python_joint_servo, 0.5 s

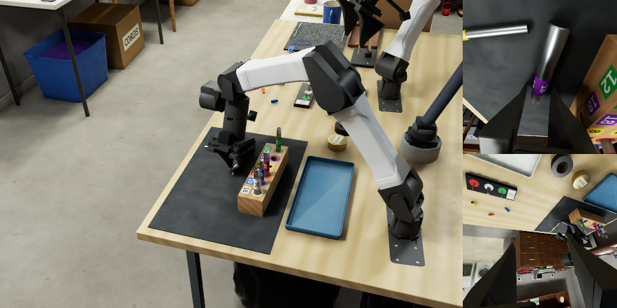R joints 49 -33 102 78 100 16, 193 -176 243, 49 29 -82, -50 87 1, 75. L joints 21 40 74 68 108 92, 467 150 14, 9 29 -95, -94 33 1, 34. Camera 260 1107 790, 18 -78 -60, -98 -20 -4
right.servo_j([0.851, -0.581, 1.773, 1.361, 1.749, 0.275])
right.gripper.move(0.075)
left.servo_j([0.375, 0.692, 1.287, 1.185, 1.878, 1.611])
left.gripper.move(0.034)

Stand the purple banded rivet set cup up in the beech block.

left.servo_j([0.243, 0.694, 1.282, 1.174, 1.550, 1.482])
